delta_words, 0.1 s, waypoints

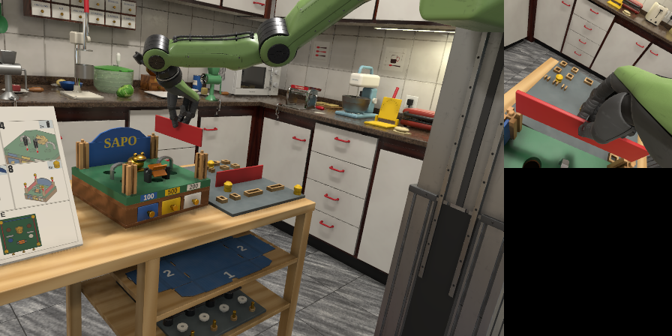R -185 212 1102, -11 98 15, 68 -4 73, 0, tips 15 40 124, 24 55 126, 7 56 125, -10 36 64. Base. Camera 1225, 3 28 96, 99 -12 0

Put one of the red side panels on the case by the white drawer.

R down 10 near 1 tipaway 0 close 1t502520492i498490496m498490495r500500500 B500500500
